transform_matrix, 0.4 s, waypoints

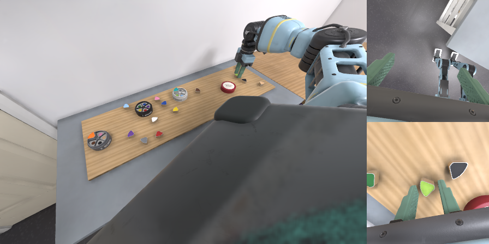R 402 -738 837, 0 0 -100, -77 64 0, 35. L 360 318 998, -1 0 -100, 0 -100 0, 110. Base. Head -46 54. Camera 181 -52 1252, 41 -42 -81, -72 -70 0
right matrix: -0.644 -0.765 -0.002 0.402 -0.765 0.644 -0.004 -0.738 0.004 -0.001 -1.000 0.837; gripper: 0.035
left matrix: 1.000 0.000 -0.007 0.360 0.000 -1.000 -0.002 0.318 -0.007 0.002 -1.000 0.998; gripper: 0.110
base: 0.000 0.000 0.000
head: -0.800 0.949

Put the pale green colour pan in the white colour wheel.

right matrix: -0.644 -0.765 -0.001 0.402 -0.765 0.644 -0.004 -0.738 0.004 -0.002 -1.000 0.837; gripper: 0.020
